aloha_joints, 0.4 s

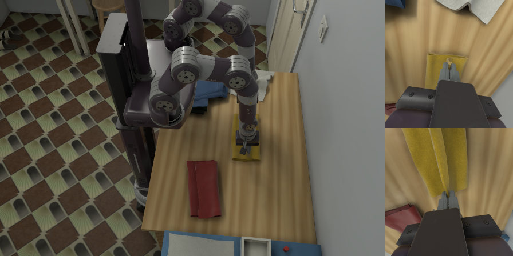R joints -5 29 59 84 -12 2 -73, 393 -162 870, 10 0 -99, 99 0 10, 6. L joints -22 32 56 81 -25 6 137, 393 66 870, 11 0 -99, 99 0 11, 6. Torso joints 825. Base. Camera 239 -931 2140, -6 56 -83, 100 10 -1
[-0.381, 0.566, 0.971, 1.414, -0.441, 0.099, 2.388, 0.06, -0.088, 0.505, 1.038, 1.458, -0.218, 0.035, -1.268, 0.07, 0.825, 0.000, 0.000, 0.000]

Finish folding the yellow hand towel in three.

[-0.421, 0.441, 1.341, 1.154, -0.595, 0.105, 2.580, 0.08, -0.095, 0.357, 1.432, 1.189, -0.353, 0.036, -1.127, 0.08, 0.825, 0.000, 0.000, 0.000]
